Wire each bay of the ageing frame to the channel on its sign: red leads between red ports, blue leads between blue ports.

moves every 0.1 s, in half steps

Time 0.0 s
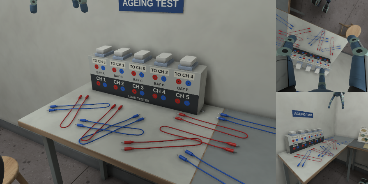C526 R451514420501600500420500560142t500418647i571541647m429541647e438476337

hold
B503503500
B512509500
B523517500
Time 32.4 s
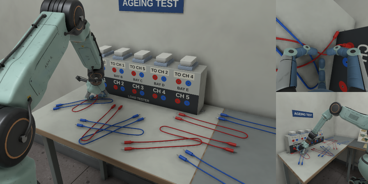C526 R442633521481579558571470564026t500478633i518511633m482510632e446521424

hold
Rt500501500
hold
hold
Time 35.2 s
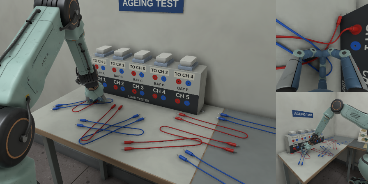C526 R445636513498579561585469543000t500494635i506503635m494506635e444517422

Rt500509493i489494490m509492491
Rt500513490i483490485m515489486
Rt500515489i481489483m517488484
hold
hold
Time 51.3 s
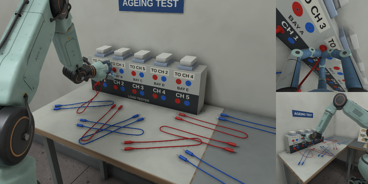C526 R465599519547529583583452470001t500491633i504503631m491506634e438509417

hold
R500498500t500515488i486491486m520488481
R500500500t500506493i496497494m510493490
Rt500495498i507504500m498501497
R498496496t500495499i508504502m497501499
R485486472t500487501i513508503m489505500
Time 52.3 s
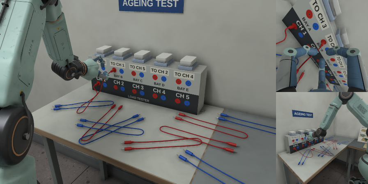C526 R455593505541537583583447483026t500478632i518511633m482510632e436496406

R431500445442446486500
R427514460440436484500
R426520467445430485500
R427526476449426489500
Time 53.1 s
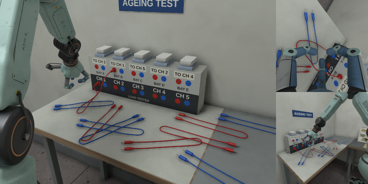C526 R425602490482585550535458584026t500479632i518511633m482510632e438489396

R444536498478430508500
R443544500480422512500
R443548503484418516500
R445552507488420518500
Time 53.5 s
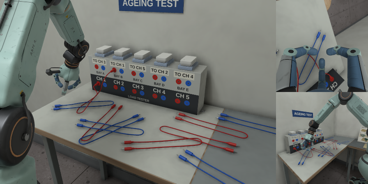C526 R413610489459588524492471595026t500479632i518511633m482510632e439501410

R453554513492426522500
R463554516495438522500
R475554518499456517500
R482548519501474511500
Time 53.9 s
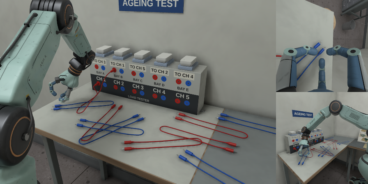C526 R403623492441580491448471580026t500479632i518511633m482510632e438522426

R491528511501488506500
hold
hold
hold
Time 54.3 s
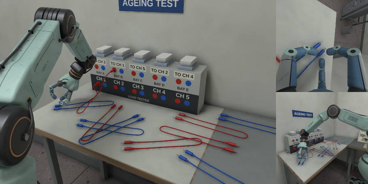C526 R402626493440579488444470577026t500479632i518511633m482510632e438528429

hold
hold
hold
R497512510t500501500i499499500m501500500
R493526521t500505498i495497497m505497497
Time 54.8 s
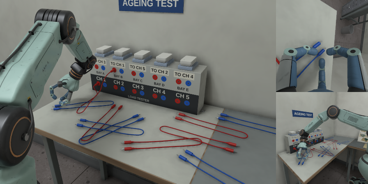C526 R401628495440579488444470577025t500479632i518510633m482510632e437529430

R492532522t500503500i498499500m502499500
R493530518t500504498i495497497m505497497
R495528512502500501500t500498501i501500501m499501501
R497526503t500503499i495497498m504498498
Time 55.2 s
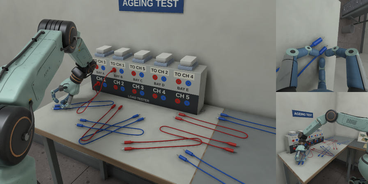C526 R400634498440579488444469577017t500483631i514508631m486508630e436537433

R500518500t500499502i502501502m498501502
R500512500
Rt500497503
Rt500503502i496498500m502498501
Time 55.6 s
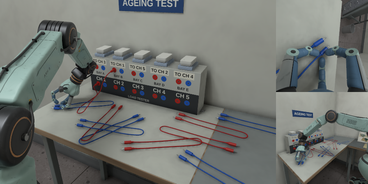C526 R400635498440579488444470577017t500484631i516509632m486508631e436538433

R499512502i496498500m503498501
Rt500504501i496498500
Rt500505500i496498500m504497500
Rt500500499i496498500m504497500
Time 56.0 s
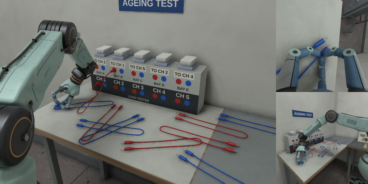C526 R401635497440579488444470577009t500487633i511506633m490506632e436538433

Rt500499500i496498500
Ri496497500m504497500
Rt500503499i497498498m503498498
Rt500504499i495498497m504498497
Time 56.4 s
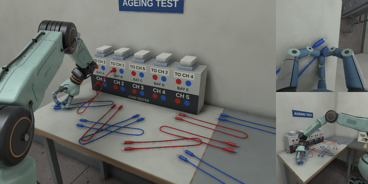C526 R400635498440579488444470577007t500486632i510504633m491504633e436538433

Rt500505498
Rm504498497
hold
Rt500504498i496498498m505497496
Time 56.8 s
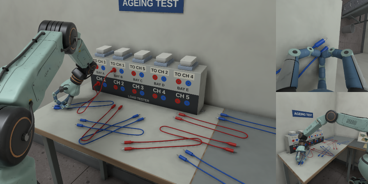C526 R400635498440579488444470577004t500487632i507503630m492505632e436538433

R496508502t500505497m506497495
R496494502i496498498m506496495
R497478503500502503500t500506498i496498498m507496495
R500458500500510503500t500505497i495498497m508495494
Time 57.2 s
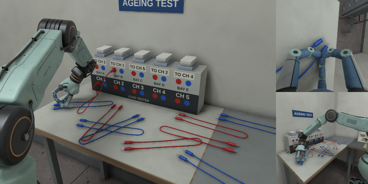C526 R400632498439579488446470578001t500489631i506502630m492505632e436536433

R507442498500524503500t500506497i494497497
R517442501500546503500t500507496i493497495m510494492
R529456503499566502500i492497495m510493492
R537466505497576500500t500508495i492496494m511493491
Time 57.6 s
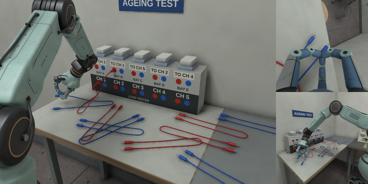C526 R404621499438578513480469593001t500489632i505502630m492505632e440520425

R543472507496578499500i491496493m512492490
R546478510496580499500t500509494i490495493m513492489
R547484513497578497500m513491489
R548488514497578497500t500510493i489494492m514491488
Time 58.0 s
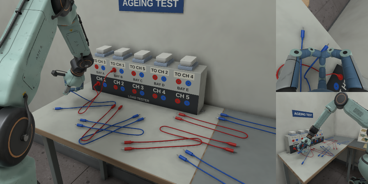C526 R415617502456579543537472589001t500490632i505502630m493505633e441506415

R550492515498578496500i488494491m515490487
R552496519498578493500t500511492i487494490m516490486
R552498522498578493500
R554500526502578494500
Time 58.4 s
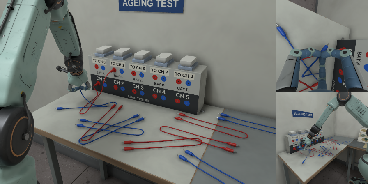C526 R428616507490581558579471554001t500490632i505502630m493505633e438501411

R553502531508580496500
R553506536511578496500
R549510541514576496500
R541514544514564496500
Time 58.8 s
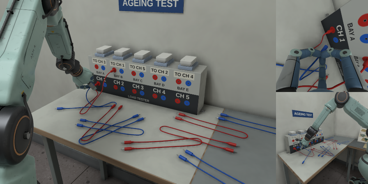C526 R441618514527576560594467500000t500490632i505502630m493505633e433506416

R534518546514552496500
R524518543508530496500
R516516537504510498500
R511510525t500509494i490495493m513491489
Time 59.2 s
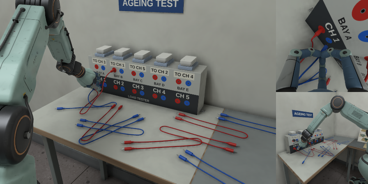C526 R446621522539572557592466481000t500490632i505502630m493505633e430515423

Ri491496493m512492490
hold
hold
hold
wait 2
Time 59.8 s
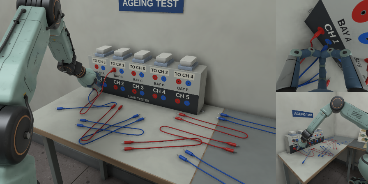C526 R446621523539572558592466481000t500490632i505502631m493505633e430516423

hold
hold
hold
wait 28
R496504505508502494500
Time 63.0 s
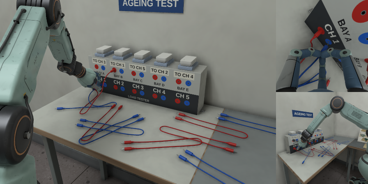C526 R446621523539572558592466481000t500490632i505502631m493505633e430516423

R494508508512502489500
R499510507509502492500i490495493m513491489
R506510505m512492490
R510510503
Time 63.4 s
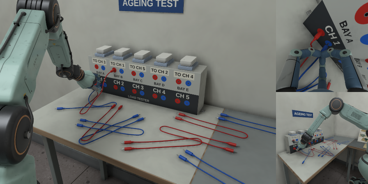C526 R446623524543566561590462478000t500490633i505502631m493505633e429519425

R510508503
R509504508
R507500511
hold
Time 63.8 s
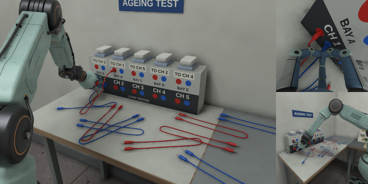C526 R448624525543566561590462477000t500490633i505502631m493505633e429521426

Ri490495492m513491488
Rt500511492i488494490m515490487
Rt500512491i487494489m516490485
Ri486493488m517489485
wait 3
R505502504513496490500t500514490i484492486m519488482
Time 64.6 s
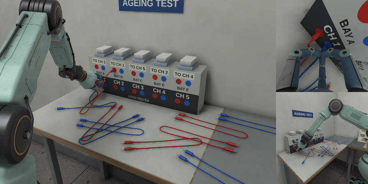C526 R448624526543566561590462478000t500490633i505502631m493505634e429521426

R506502505527494483500t500516488i483491484m521487480
R502502507531492481500i482491483m521487479
R504500508532492480500
R505498509533492478500
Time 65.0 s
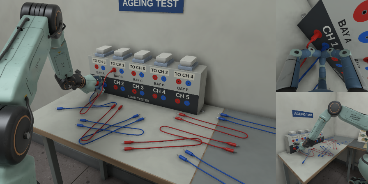C526 R449624526547546575586455474000t500490633i505502631m492505634e428525428

R505498512532492480500
R507500514520494488500
R507498514
R510496519504500498500
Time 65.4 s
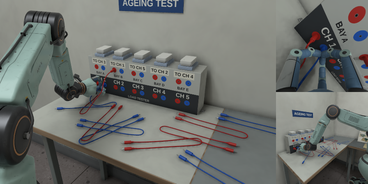C526 R449623527547530583583452471000t500490632i505502631m492506634e429530431

R512496523
R514496527
R516496531
hold
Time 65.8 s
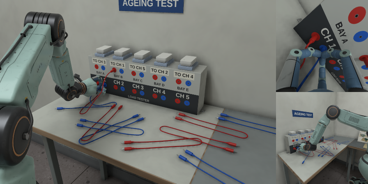C526 R449623528547530583583452471001t500490632i504502630m491506633e429531431

hold
R507496511
R498496496
R497496495
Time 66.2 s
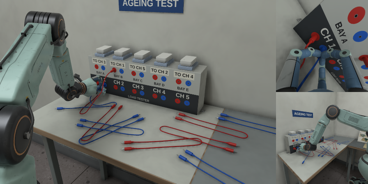C526 R449623528547529583583452470001t500490633i504502630m491505634e429530431

hold
hold
hold
hold
R500500500t500515488i485492485m521488480
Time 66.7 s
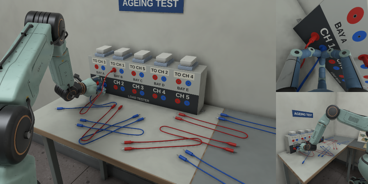C526 R449623528547529583582452470000t500490633i504502631m491505634e428530431

Rt500506493i495497493m511494489
Rt500496498i507504500m498501496
R497498495t500496500i508505502m497502499
R485486472t500488501i514509503m489506500
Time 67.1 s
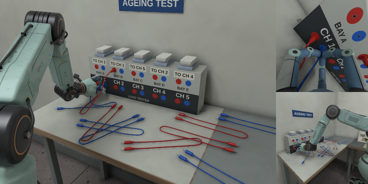C526 R449623527547529583582452470005t500487632i508504630m491506631e428530431

R471474447
R459464424t500494500i507504501m493503500
R455456413496500502500m498501500
R473444407482498506500
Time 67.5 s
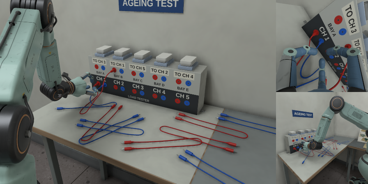C526 R440614510546532583583452472026t500478633i518510633m482511632e424518424

R501444410467494512500
R548472423452494520500
R585512441443494525500
R587544460449496528500
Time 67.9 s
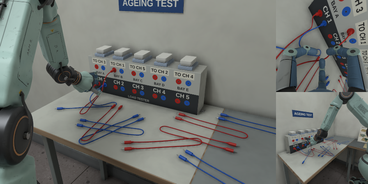C526 R449611496537560571590457489026t500479633i518511633m482511632e434498408

R573562475460496524500
R553566486474498515500
R535556492487498510500
R517534496493500505500
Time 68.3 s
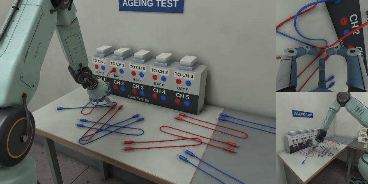C526 R461625491526578557595468499026t500479633i518511633m482511632e443501410

R507512498
hold
hold
hold
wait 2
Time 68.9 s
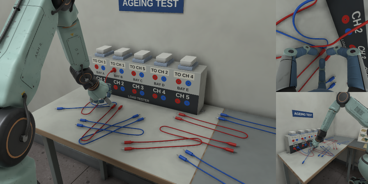C526 R462626491526579556595469499026t500479633i518511633m482511632e443502411

R511512499500506500500t500502499i498499499m502499499
R521526499500512500500t500506497i493496496m507496496
R527532499500516500500t500503499i497498498m503498498
R527532499500516500500t500506498i492496496m507496496
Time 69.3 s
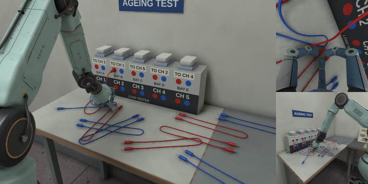C526 R466632491531579553595469491017t500483631i514508630m486508630e444506414

R516530500t500500501i499499501m500499501
R506528499t500504499i494497498m505497498
R500518500t500497502i505502503m496502503
R500512500t500496503m495502504
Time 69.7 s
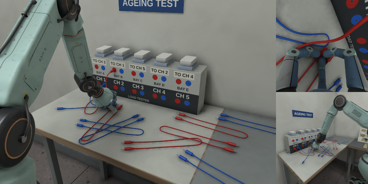C526 R467635491532579553595469488011t500486630i512507631m489507630e445509416

Rt500494504m493503505
Rt500502503i497499501m500499503
Rt500503502m501499502
Rt500504501m502498501
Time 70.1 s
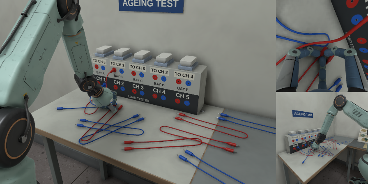C526 R467635491532579552595470488011t500487632i512507632m489508632e445509416

Rt500505500i496497500m503496500
Ri496497500
Rt500499500i500499500m499498500
Rt500504498i495497497m504495497
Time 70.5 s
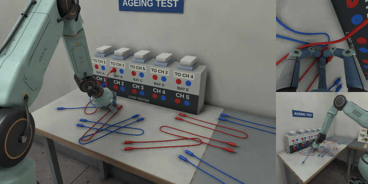C526 R467635491532579553595469488007t500489632i511506632m491507632e445509416

hold
R502510501500500500500
hold
hold
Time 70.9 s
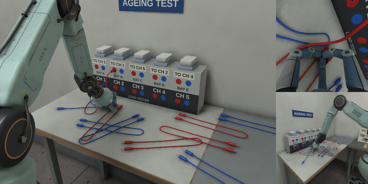C526 R467635491532579553595470488004t500490632i508504630m492507633e445509416

R502494501
R500476503
R496448502503500497500t500504497i497498499m504496496
R487426503504500495500t500504497i497498499m506495496
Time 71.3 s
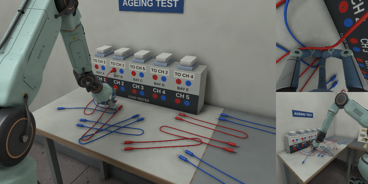C526 R467628491533578553594468488001t500490632i506503630m492506633e444505413

R467414509507500495500t500505497i497498498m506495495
R443408515508498494500i496498498m507495495
R428412521509498492500t500506496i495497497m508494494
R419418526508498494500
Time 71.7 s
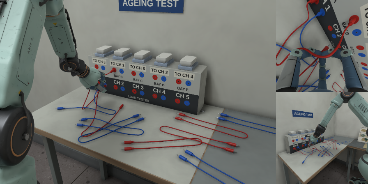C526 R456610494536574558593465487001t500491632i505503630m492506633e438495405

R412422534507498495500t500507495i494497496m509493492
R413430540t500508495i493496496m510493492
R410436553503500500500t500509494i493496495m511492491
R418448562502502501500i492495494m511492490
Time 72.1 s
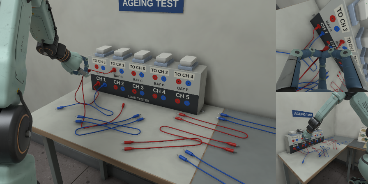C526 R435593505537571560592463486001t500491633i505503630m492506633e429492402

R448474576500508503500t500510493i491495493m512491489
R485500587499510504500m513491489
R513518581499506504500t500511492i490494492m514491488
R526524563
